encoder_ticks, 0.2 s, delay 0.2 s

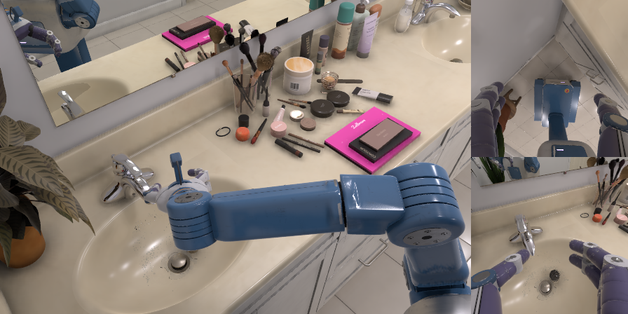R joints 162 -12 83 133 65 -1, 611 -326 1006, 32 -77 -55, -92 -39 1, 58, tips 0 -38 145, 12 37 146, -12 37 147. L joints 162 -15 71 14 -89 95, 533 108 964, 0 0 -100, 0 -100 0, 126, tips 0 75 145, 12 -74 147, -12 -74 147. Torso joints 428. Camera 441 197 1617, 6 -70 -71, -100 -7 -1
3888,1915,2994,3558,2793,2033,58,0,-38,145,12,37,146,-12,37,147,3892,1878,2857,2208,1031,3129,126,0,75,145,12,-74,147,-12,-74,147,428

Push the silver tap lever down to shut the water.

done
